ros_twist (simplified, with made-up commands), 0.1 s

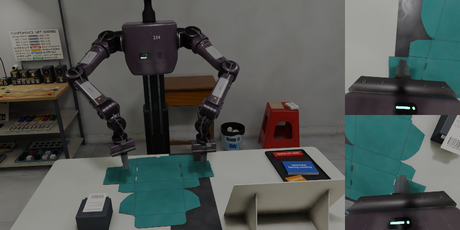R 536 -144 131, 8 11 -99, 38 -92 -7, 0. L 500 219 89, 0 0 -100, -1 -100 0, 0. Base. Camera 1690 23 846, -92 4 -38, 7 100 -4

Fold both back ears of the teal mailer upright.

right_twist: {linear: {x: -0.069, y: -0.097, z: -0.074}, angular: {x: -0.15, y: 0.20, z: -0.70}}
right_gripper: {position: 0.000}
left_twist: {linear: {x: 0.000, y: 0.000, z: 0.000}, angular: {x: 0.00, y: 0.00, z: 0.00}}
left_gripper: {position: 0.000}
cmd_vel: {linear: {x: 0.000, y: 0.000}, angular: {z: 0.00}}
